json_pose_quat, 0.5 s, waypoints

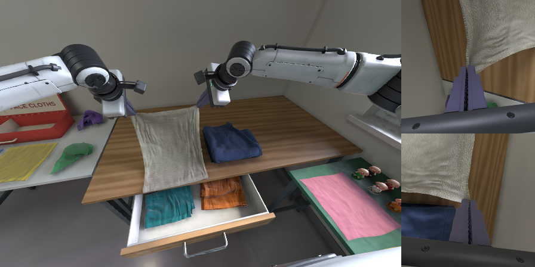R 635 -118 1090, 60 26 -76, 78 -1 62, 2. L 637 153 1086, 62 3 -79, -79 1 -62, 2. Base. Head -12 42. Camera 152 -17 1369, 73 -15 -67, -21 -98 0
{"right": {"position": [0.635, -0.118, 1.090], "rotation": [0.143, 0.635, 0.690, 0.317], "gripper": 0.002}, "left": {"position": [0.637, 0.153, 1.086], "rotation": [0.243, -0.669, 0.667, -0.220], "gripper": 0.002}, "base": [0.000, 0.000, 0.000], "head": [-0.208, 0.732]}

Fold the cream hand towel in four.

{"right": {"position": [0.581, -0.118, 1.152], "rotation": [0.142, 0.636, 0.690, 0.316], "gripper": 0.001}, "left": {"position": [0.583, 0.153, 1.149], "rotation": [0.243, -0.669, 0.668, -0.218]}, "head": [-0.206, 0.731]}
